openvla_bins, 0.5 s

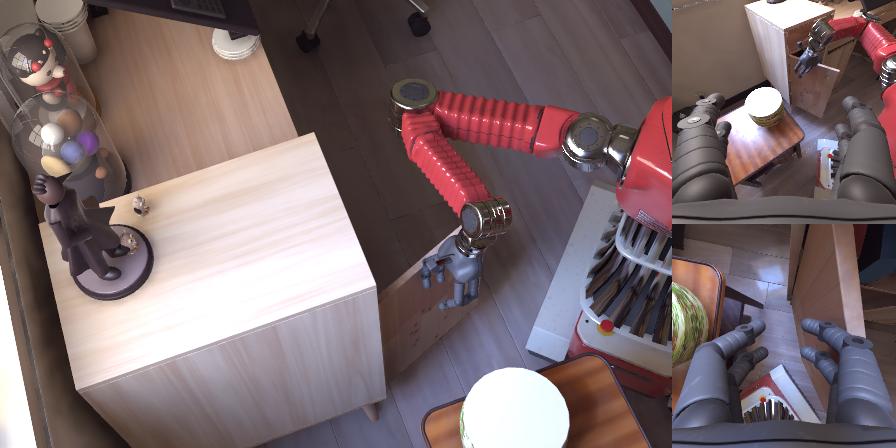R 215 135 1959, -26 62 74, -52 -73 44, 39, tips 18 -28 147, 18 27 146, -18 28 146, -18 -28 146. L 650 131 1557, -83 12 55, 24 -81 54, 126, tips 18 74 147, 18 -74 147, -18 -74 147, -18 74 147. Camera 2511, -7 -47 -88

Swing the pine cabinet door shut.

91 90 152 124 126 150 81 128 128 128 128 128 128 128 128 128 128 128 128 128 128 128 128 128 128 255 128 128 128 128 128 128 128 128 128 128 128 128
